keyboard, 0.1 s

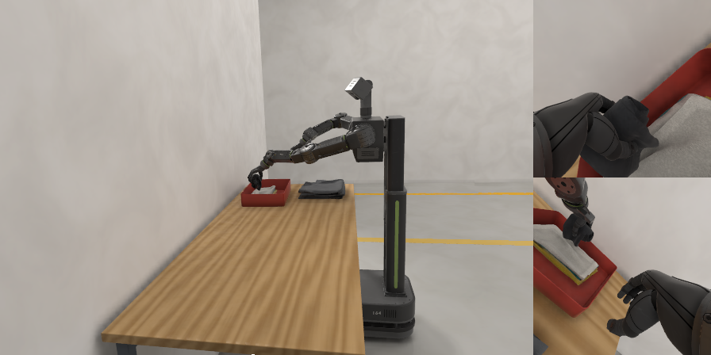R 161 468 2563, -10 99 2, -98 -10 14, 36, tips 12 15 104, 18 64 105, 3 63 105, -11 64 102, -23 66 92. L -101 562 2369, -13 99 2, 98 13 -16, 34, tips 13 -15 104, 18 -60 105, 4 -63 105, -11 -57 102, -23 -58 91. Base. Camera 676, -1 22 98, 100 6 0

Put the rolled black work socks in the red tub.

R> x1 L> a1 f5 w1 x1
